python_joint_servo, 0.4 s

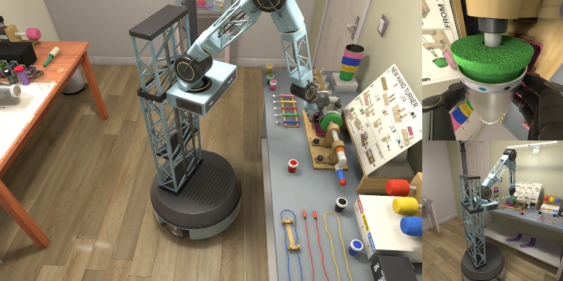R joints 3 37 16 128 -56 -26 -144, 654 255 121, 39 57 -73, -71 -31 -63, 91, tips 0 -61 176, 30 53 178, 0 54 178, -30 54 178. Torso joints 532. Base. Camera 743 -1064 1132, -35 62 -70, 88 47 -3
arm.servo_j([0.044, 0.642, 0.280, 2.238, -0.975, -0.453, -2.520])
arm.gripper.move(0.091)
arm.move_thumb(0.000, -0.061, 0.176)
arm.move_index(0.030, 0.053, 0.178)
arm.move_middle(0.000, 0.054, 0.178)
arm.move_ring(-0.030, 0.054, 0.178)
torso.move(0.532)
base.move(0.000, 0.000, 0.000)

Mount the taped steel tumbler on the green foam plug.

arm.servo_j([0.095, 0.647, 0.292, 2.225, -1.052, -0.450, -2.478])
arm.gripper.move(0.076)
arm.move_thumb(0.000, -0.039, 0.175)
arm.move_index(0.030, 0.041, 0.177)
arm.move_middle(0.000, 0.041, 0.177)
arm.move_ring(-0.030, 0.040, 0.177)
